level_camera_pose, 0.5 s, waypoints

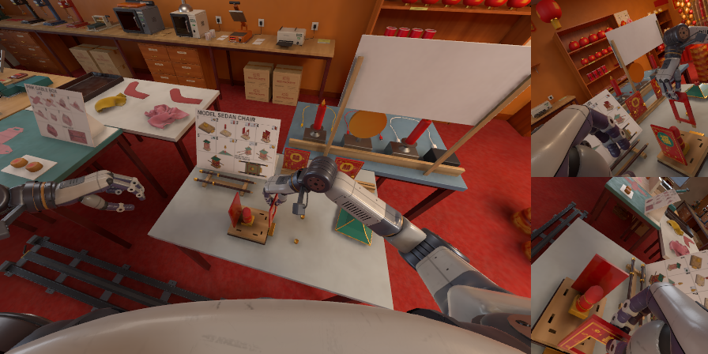R 30 532 315, -3 100 2, -91 -3 42, 2, tips 15 38 124, 23 55 126, 7 56 125, -10 41 59, -22 41 53. L -350 408 245, 47 88 10, -64 42 -64, 23, tips 15 -28 124, 24 -66 125, 6 -66 126, -10 -40 66, -21 -39 60. Base. Head 0 51. Camera 1525, 0 78 63, 100 0 0
R508633329497600502409497542002t500500500i500500500m500500500r500500500l500500500 L412602311547588510436542436023t500500500i500500500m500500500r500500500l500500500 B500500500 E500500

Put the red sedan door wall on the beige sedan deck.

R498638326496600501404496527000t502507498i499496498m500498499r500501499l501499500 L412602311547588510436542436024t500501500r500500499l501500499
